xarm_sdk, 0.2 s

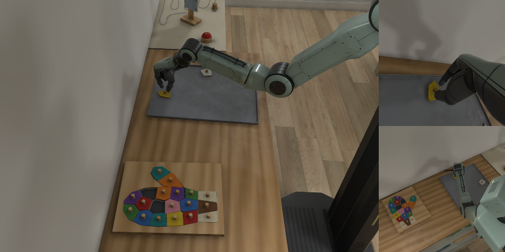R 743 -281 49, 2 -2 -100, 78 -63 2, 6, tips 19 38 149, 21 75 150, 8 53 90, -13 49 80. Base. Camera 586 976 1046, 3 -72 -70, -100 -5 1
arm.set_servo_cartesian([743.2, -281.3, 49.4, 178.6, 0.1, 50.9])
arm.set_gripper_position(47)
arm.move_thumb(19.2, 38.4, 149.1)
arm.move_index(20.8, 74.6, 150.4)
arm.move_middle(8.2, 53.0, 89.5)
arm.move_ring(-13.3, 48.5, 79.7)
base.move(0.0, 0.0, 0.0)

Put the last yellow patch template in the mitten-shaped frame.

arm.set_servo_cartesian([743.3, -282.4, 36.3, 178.5, 0.0, 50.9])
arm.set_gripper_position(0)
arm.move_thumb(19.2, 44.4, 149.0)
arm.move_index(21.8, 68.6, 150.4)
arm.move_middle(8.2, 52.9, 88.8)
arm.move_ring(-13.3, 48.6, 79.0)
